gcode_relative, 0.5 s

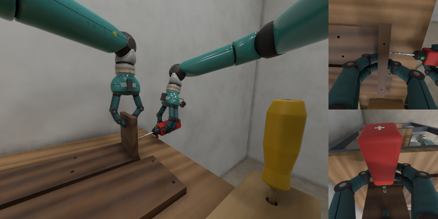R 535 -297 68, 0 31 -95, -100 -1 0, 35, tips 0 -26 145, 12 26 146, -12 26 146. L 534 -153 113, 0 -1 -100, 0 -100 1, 9, tips 0 12 144, 12 -14 146, -12 -14 146. Base. Camera 172 -52 202, 82 -56 -14, -57 -83 0

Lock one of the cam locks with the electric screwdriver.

T1 G91 G1 X-0.4 Y4.5 Z-2.8 A0.0 B0.0 C0.0 S20.5
T2 G91 G1 X0.0 Y0.0 Z0.0 A0.0 B0.0 C0.0 S0.0
